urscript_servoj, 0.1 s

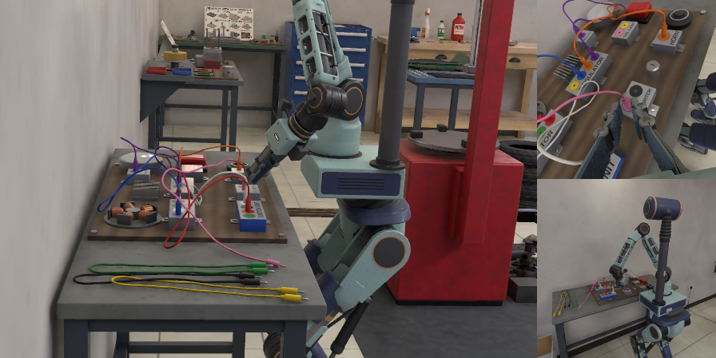R joints -36 26 44 129 -53 75 169, 262 218 83, 48 -48 -73, -76 -64 -9, 18. Torso joints 306. Base. Camera 440 2002 548, -12 -96 -25, -99 11 5
servoj([-0.6213, 0.4497, 0.7752, 2.2519, -0.9289, 1.3131, 2.9414])
rq_move(222)
set_torso([0.306])
set_base([0.000, 0.000, 0.0000])

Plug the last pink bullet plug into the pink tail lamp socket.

servoj([-0.5893, 0.3488, 0.8314, 2.2098, -0.8198, 1.3345, 2.8204])
